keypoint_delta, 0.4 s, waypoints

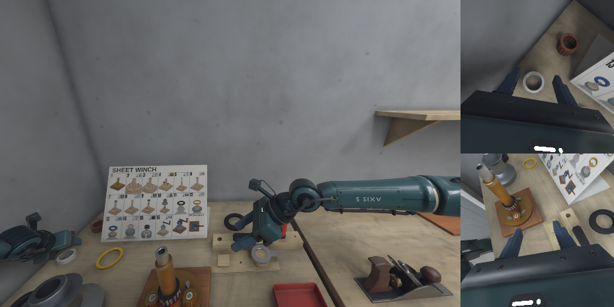R 22 352 323, -70 70 11, 16 0 99, 62. L -587 492 401, -30 77 57, 88 -1 47, 66. Base. Head -18 19. Camera 541, 0 33 94, 100 0 0

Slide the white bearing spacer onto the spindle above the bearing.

R500500500 L500531495 B500500500
